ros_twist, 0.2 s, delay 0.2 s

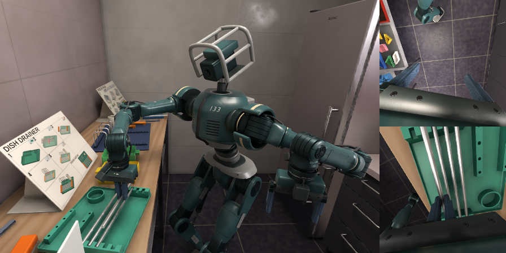R 519 19 98, 0 1 -100, 70 -71 -1, 9. L 197 460 172, 0 0 -100, -57 82 0, 110. Base. Camera 728 644 604, -59 -72 -35, -78 62 3

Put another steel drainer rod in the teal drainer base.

right_twist: {linear: {x: 0.007, y: 0.010, z: -0.052}, angular: {x: -0.01, y: 0.02, z: -0.01}}
right_gripper: {position: 0.000}
left_twist: {linear: {x: 0.000, y: 0.000, z: 0.000}, angular: {x: 0.00, y: 0.00, z: 0.00}}
left_gripper: {position: 0.110}
cmd_vel: {linear: {x: 0.000, y: 0.000}, angular: {z: 0.00}}
